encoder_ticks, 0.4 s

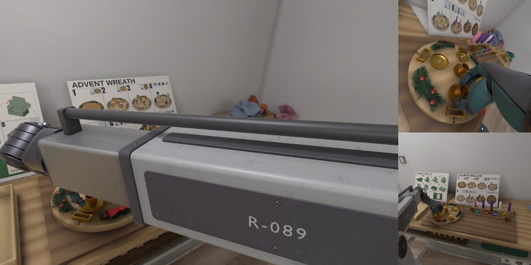R joints -32 79 142 -37 -82 98, 636 237 70, 0 1 -100, 51 -86 -1, 36, tips 15 23 121, 24 74 123, 6 74 123, -8 29 71, -18 31 61. Torso joints 693. Base. Camera 126 280 493, 73 -53 -43, -54 -84 10
1686,2943,142,1629,1118,3162,36,15,23,121,24,74,123,6,74,123,-8,29,71,-18,31,61,693,0,0,2048

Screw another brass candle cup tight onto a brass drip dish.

1742,2922,64,1723,1485,2624,36,15,22,121,24,73,123,6,73,123,-8,31,76,-18,33,71,693,0,0,2048
